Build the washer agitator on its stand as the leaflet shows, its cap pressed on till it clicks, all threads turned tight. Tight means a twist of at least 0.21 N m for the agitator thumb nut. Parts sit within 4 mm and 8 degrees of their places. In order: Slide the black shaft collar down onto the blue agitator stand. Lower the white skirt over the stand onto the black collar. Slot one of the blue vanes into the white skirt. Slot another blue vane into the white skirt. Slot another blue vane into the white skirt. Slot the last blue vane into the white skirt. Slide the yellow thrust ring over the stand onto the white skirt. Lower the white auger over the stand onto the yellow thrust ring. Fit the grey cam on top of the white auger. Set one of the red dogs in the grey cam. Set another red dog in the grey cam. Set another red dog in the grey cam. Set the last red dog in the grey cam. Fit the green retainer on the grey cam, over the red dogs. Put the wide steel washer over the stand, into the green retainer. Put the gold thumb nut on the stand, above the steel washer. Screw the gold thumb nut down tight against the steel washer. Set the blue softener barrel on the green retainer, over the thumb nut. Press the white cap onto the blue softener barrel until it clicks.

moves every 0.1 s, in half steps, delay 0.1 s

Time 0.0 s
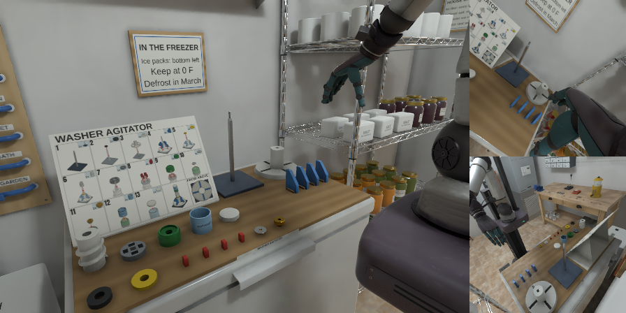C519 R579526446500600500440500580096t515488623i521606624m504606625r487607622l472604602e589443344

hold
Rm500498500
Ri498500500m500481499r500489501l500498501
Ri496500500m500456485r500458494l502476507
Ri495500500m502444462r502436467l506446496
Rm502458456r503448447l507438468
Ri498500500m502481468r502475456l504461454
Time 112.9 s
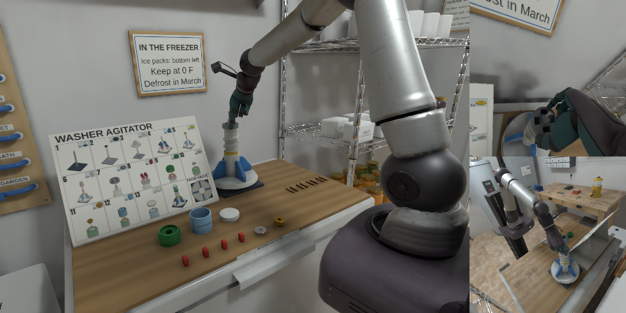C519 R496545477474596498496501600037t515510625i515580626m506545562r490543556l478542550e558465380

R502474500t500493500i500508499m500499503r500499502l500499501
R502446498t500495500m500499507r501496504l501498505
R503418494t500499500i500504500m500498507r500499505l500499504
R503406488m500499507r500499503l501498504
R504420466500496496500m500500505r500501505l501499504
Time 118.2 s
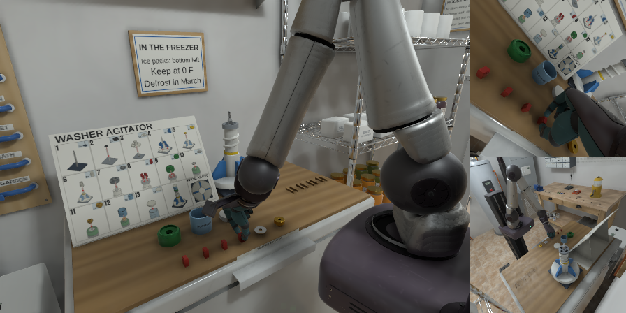C519 R501597391517598511447500585007t515530623i516561624m506544574r490540565l479539559e544465362

Rt500504499i500496499m500500498r500500499l500500499
Rt499495502i498508502m500500501r500500501l500500501
Ri499506501r500500501
hold
Rt500506500i500497500
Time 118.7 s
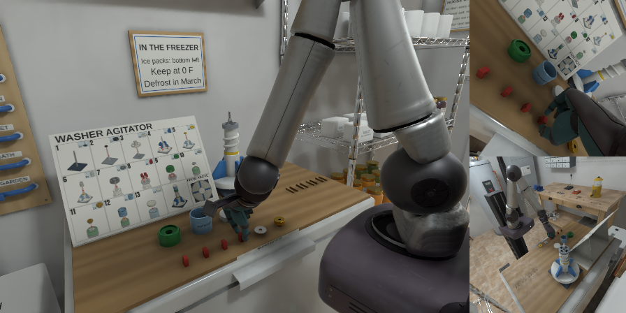C519 R501597391517598511447500585012t515528625i515566625m506544574r490540566l478539559e544465362

Ri500497501
Rt500507500
Rt500505500i500496500
Rt500504500i501494500
Rt500505500i501494500
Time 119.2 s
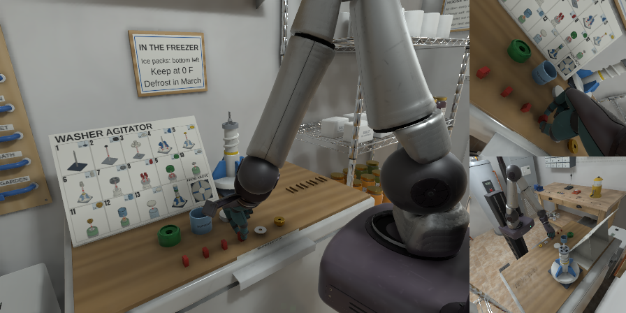C519 R501597391517598511447500585003t515535625i515562626m506544574r490540566l478539560e544465362

Rt501505498i501495498
Rt501512496i501490496m500500497r500500498l501501498
Rt502518493i502484493r500500497
Rm500500497l501501497
R502494500t502518493i503483494m500500497r500500497
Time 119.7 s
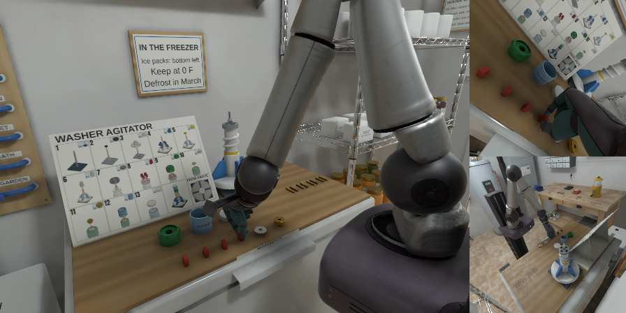C519 R501597391517598511447500585001t515536624i516560625m506544572r490540564l479540558e544465362

R503472506i503484494m500500497r500500497l500500498
R506446517m500500497l500500498
R513422544502500504500t502517494m500500497r500500497l500500498
R521408569503502508500
R526402589503502510500m500500497r500501497l500501498
